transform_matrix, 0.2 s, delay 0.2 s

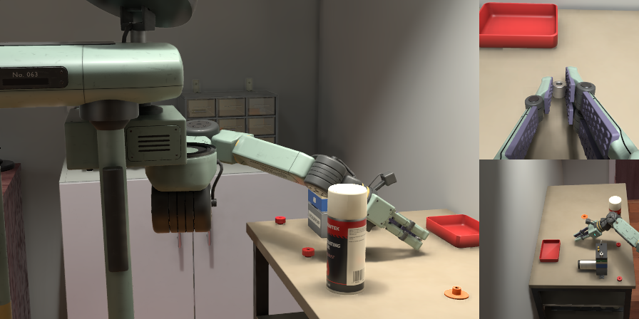R 730 54 39, 82 -2 -57, -1 -100 2, 15. Base. Camera 93 -1206 486, 20 96 -20, 98 -20 -1
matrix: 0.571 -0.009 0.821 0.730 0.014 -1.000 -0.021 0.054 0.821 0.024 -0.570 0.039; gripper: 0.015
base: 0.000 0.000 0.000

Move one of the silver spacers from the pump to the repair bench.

matrix: 0.500 -0.050 0.865 0.729 -0.022 -0.999 -0.045 0.056 0.866 0.004 -0.500 0.030; gripper: 0.012
